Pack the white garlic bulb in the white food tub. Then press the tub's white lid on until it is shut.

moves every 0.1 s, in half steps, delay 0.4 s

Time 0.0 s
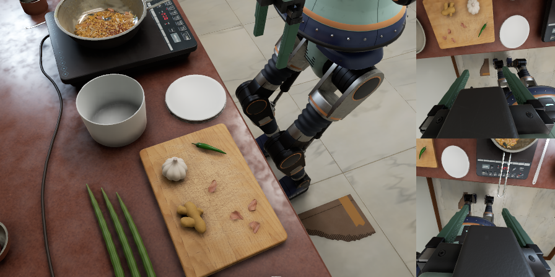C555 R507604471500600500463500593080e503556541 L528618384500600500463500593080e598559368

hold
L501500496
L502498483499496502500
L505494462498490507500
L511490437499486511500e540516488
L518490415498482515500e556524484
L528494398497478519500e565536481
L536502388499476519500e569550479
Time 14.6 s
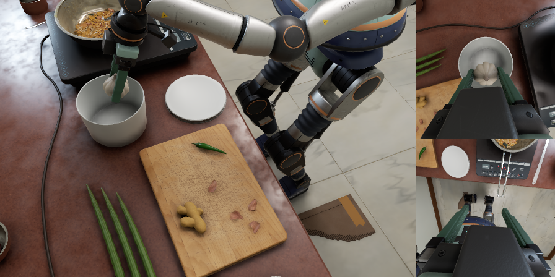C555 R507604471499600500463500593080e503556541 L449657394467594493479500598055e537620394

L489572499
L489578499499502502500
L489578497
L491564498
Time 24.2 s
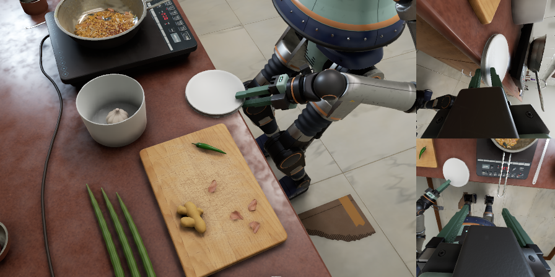C555 R507604471499600500463500593080e503556541 L522687414423556529447417520021e640660397

L496472501501500504500
L490454501502498510504
L481440497506498517504
L469428491508498525504
L459422486510496532504
L450418484513494536504
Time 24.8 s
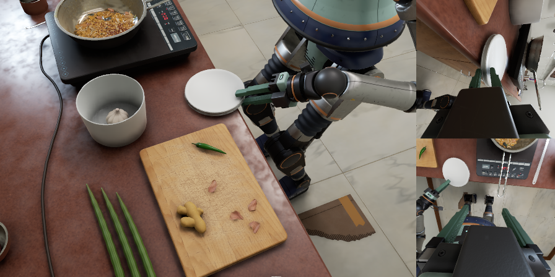C555 R507604471500600500463500593080e503556541 L522684414422555529448417519020e639660397

L446416481513492536504
L439418478511490534500
L432426476508488531500
L423452472505488521500
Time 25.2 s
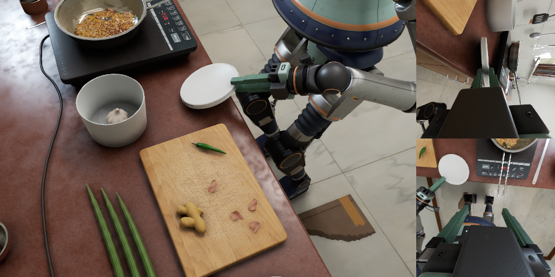C555 R507604471500600500463500593080e503556541 L516669413413539531463408513013e638661396

L416480470505488511500
L414496468501488506500
L414504468500488502500
L414508468500488500500
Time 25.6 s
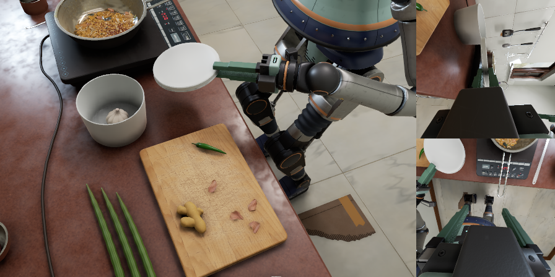C555 R507604471499600500463500593080e503556541 L501650407404512525489401504012e623669397

L416510468500488498500
L420510469500488498500
L423508472500490500500
L441506480500492500500
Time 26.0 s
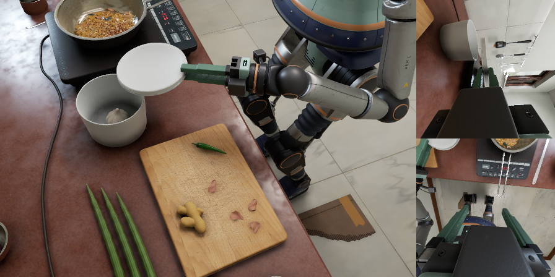C555 R507604471499600500463500593080e503556541 L484649401402508518493400501012e608672399

L465506484500494500500
L483504492
hold
hold
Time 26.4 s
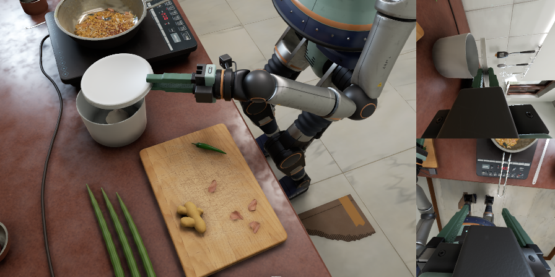C555 R507604471499600500463500593080e503556541 L466651395401508510492400501012e591673401

hold
L501508498499500496500
L499516496499500494500
L499522494500500494500
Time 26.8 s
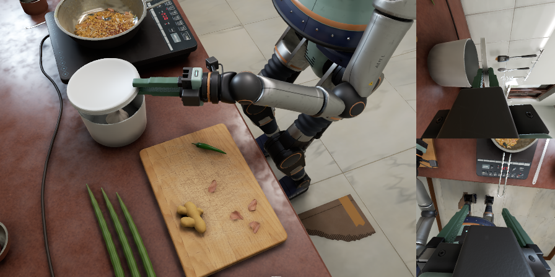C555 R507604471499600500463500593080e503556541 L461652393401508508492400501012e586672402

L499524496500500492500
L505518497
L512506497
L514502499500500498500
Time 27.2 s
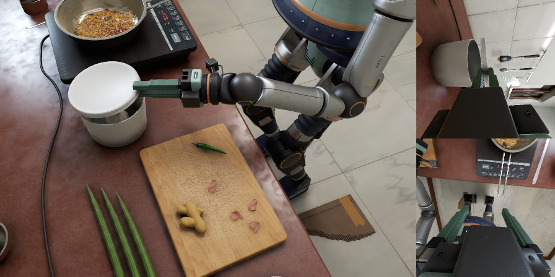C555 R507604471500600500463500593080e503556541 L461654392401511508489401501012e586672401

L514500499500500498510
L508500500500500500508
hold
hold
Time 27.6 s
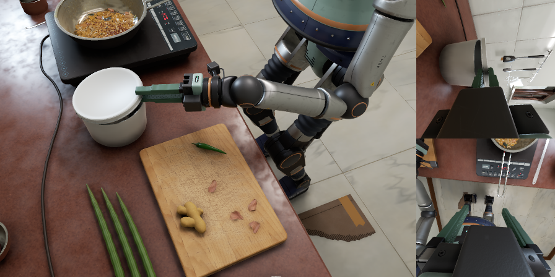C555 R507604471500600500463500593080e503556541 L462657391401514508486401502012e587672401

L500500500
L506500499
L510500498
L510504498500500500503
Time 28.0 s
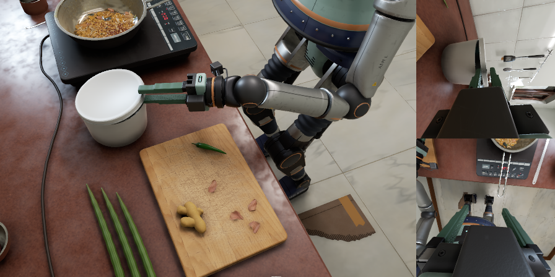C555 R507604471500600500463500593080e503556541 L464657391401514508486401502020e589672401

L508510500500500500507
L504516501
L502520501500500500503
L502520500
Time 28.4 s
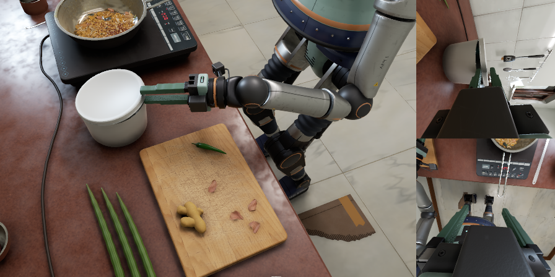C555 R507604471499600500463500593080e503556541 L465657391401514508486401502020e590672401

L502518500
L500512500
hold
hold
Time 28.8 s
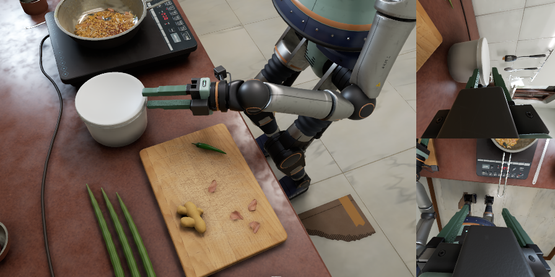C555 R507604471500600500463500593080e503556541 L466661391401514508486401502030e592673401

hold
L510496499
L518492499500500498496
L516484500500500492500
L511474501500500484491
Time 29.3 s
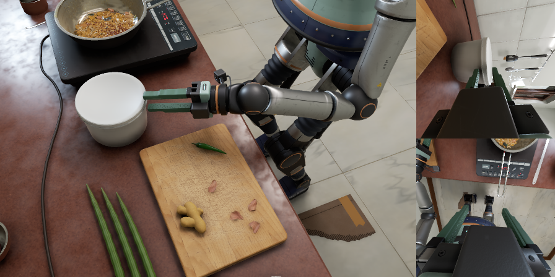C555 R507604471500600500463500593080e503556541 L466662391401514507486401501030e593673401

L501462504498500474500
L490458502498498468494
L474468502498498466500
L460482504498500466496
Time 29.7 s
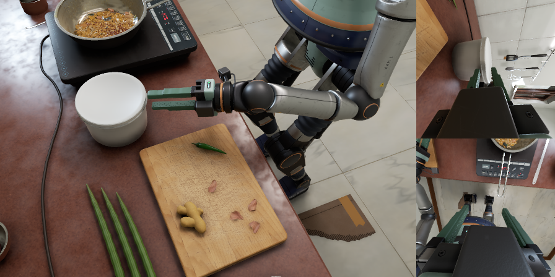C555 R507604471499600500463500593080e503556541 L469661391402517508483401502026e594673401

L448496505498500466500
L439504505498500466500
L434508506497500464500
L435508506498500466492
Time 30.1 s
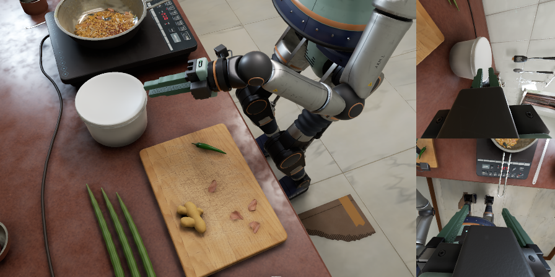C555 R507604471499600500463500593080e503556541 L467653392408538506462407503013e581669398

L444510506498500469500
L456514505498500474500
L474520504499500482500
L492522502499500490500
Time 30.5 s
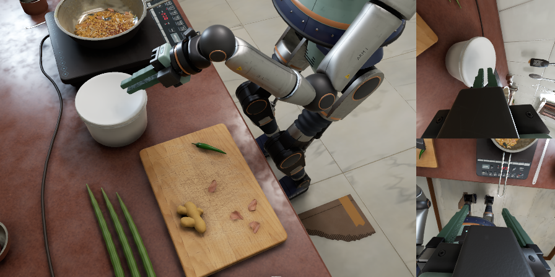C555 R507604471499600500463500593080e503556541 L454653393421561506440421505008e560657395

L500516500
hold
hold
hold
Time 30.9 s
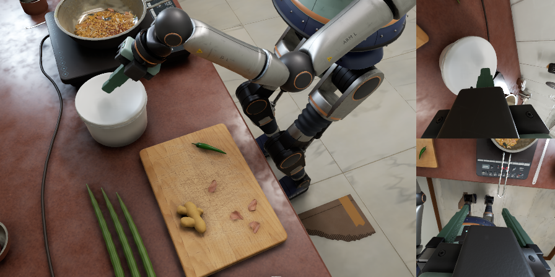C555 R507604471499600500463500593080e503556541 L444656394434575505425434506000e547644397

hold
L500504498
L500508498
L500512500
L500512500
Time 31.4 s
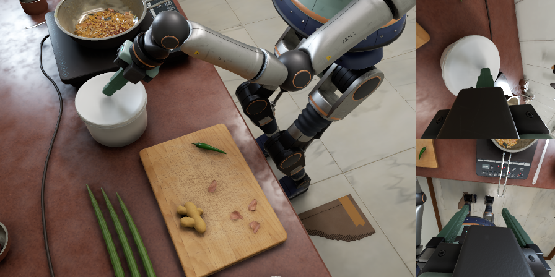C555 R507604471499600500463500593080e503556541 L444658394435576505424435506000e547644398

L500510500
L500512500
L502516500
L502520500
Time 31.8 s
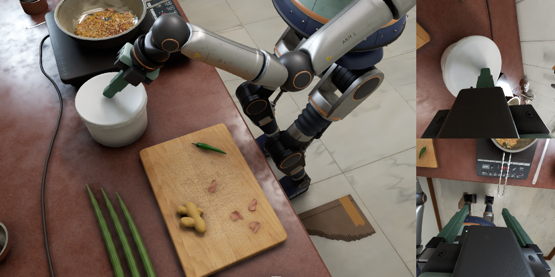C555 R507604471500600500463500593080e503556541 L444660393435576505424435506000e547645398

L502524500
L502528500
L502532500
L502536500
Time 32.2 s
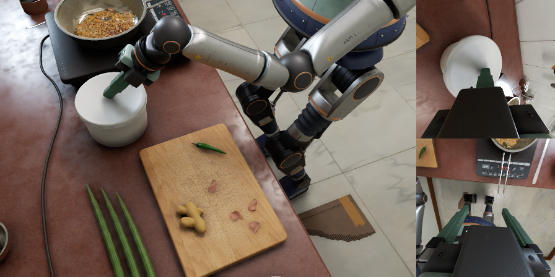C555 R507604471499600500463500593080e503556541 L444660394434575504425434506000e548646398

L502540500
L502544500
L502548500
L502552500
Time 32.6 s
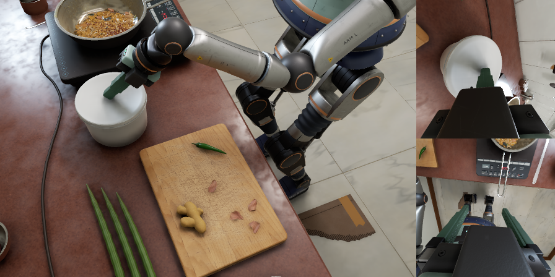C555 R507604471499600500463500593080e503556541 L444661394433574504426433506000e548646398

L502556500
L502558500
hold
hold
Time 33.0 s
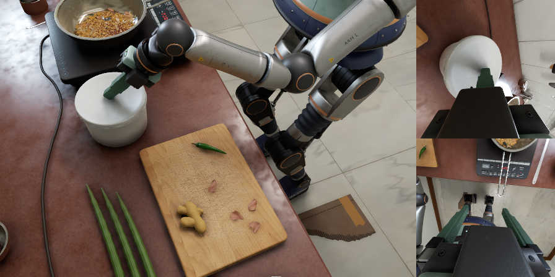C555 R507604471499600500463500593080e503556541 L444661394432573504427432506000e549647398

L500544500
L502528500501500487510
L502496500501500489506
L508464498502500491516
L516442498
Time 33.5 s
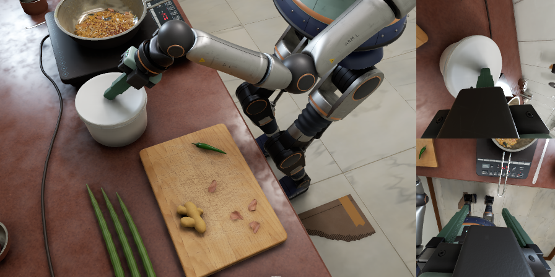C555 R508604471499600500463500593080e503556541 L444661394432573504427431506000e549648398

L522440499500500500528
L524456498
L524464498500500498526
L527464499
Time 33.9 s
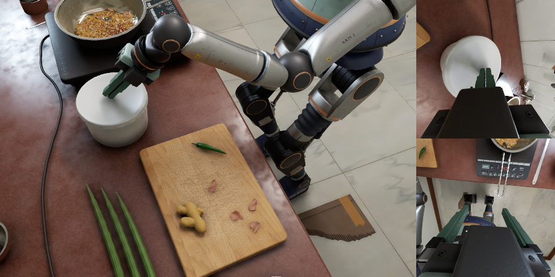C555 R506604471500600500463500593080e503556541 L445658393435576505424435506004e547645398

L527464499500500500523
L526466498
L526466496500500500519
L524468498
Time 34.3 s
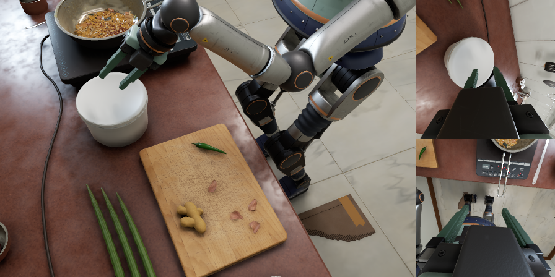C555 R507604471500600500463500593080e503556541 L450647393435576505424435506040e547643396

L520472499500500500508
L514480499
L510488499e501494489
L504494499
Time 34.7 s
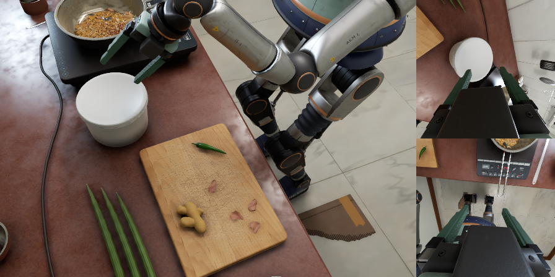C555 R507604471500600500463500593080e503556541 L456640393435576504424435506072e547642394

hold
hold
L500502502
hold
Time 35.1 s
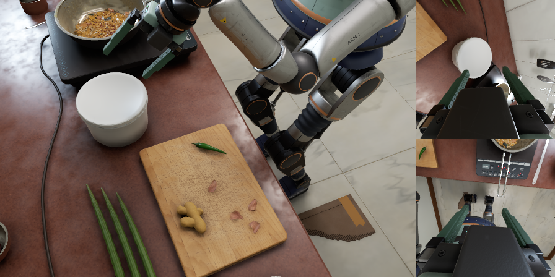C555 R507604471500600500463500593080e503556541 L459635393435576504424435506080e548641392

hold
hold
hold
hold
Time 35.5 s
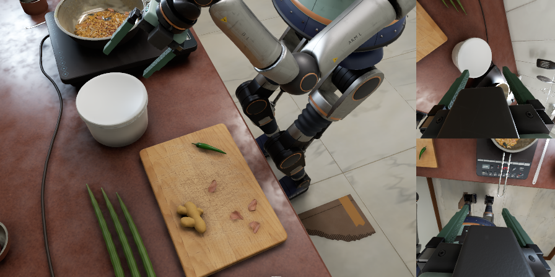C555 R507604471500600500463500593080e503556541 L459635392435576504424435506080e548641392

hold
hold
hold
hold
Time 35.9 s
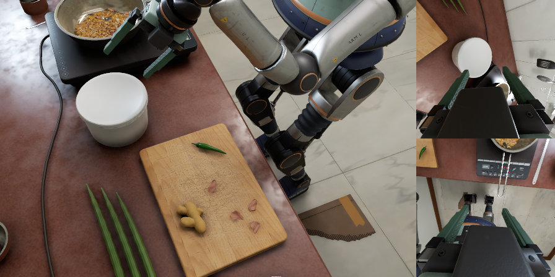C555 R507604471499600500463500593080e503556541 L459635392435576504424435506080e548641392

done
